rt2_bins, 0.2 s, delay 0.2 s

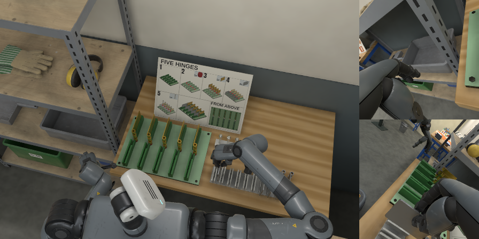R 414 -239 150, 0 1 -100, 15 99 1, 0, tips 17 41 123, 24 54 125, 6 54 124, -13 42 57. L 385 294 56, 0 0 -100, -82 -57 0, 96, tips 17 13 122, 29 -106 123, 6 -107 125, -18 -107 121. Base. Camera -193 -179 1537, 50 8 -86, 11 -99 -3

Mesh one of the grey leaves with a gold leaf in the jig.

0 132 165 130 129 128 128 255 128 128 128 128 128 128 128 128 128 128 128 128 128 128 128 128 128 128 0 128 128 128 128 128 128 128 128 128 128 128 128 128 128 128
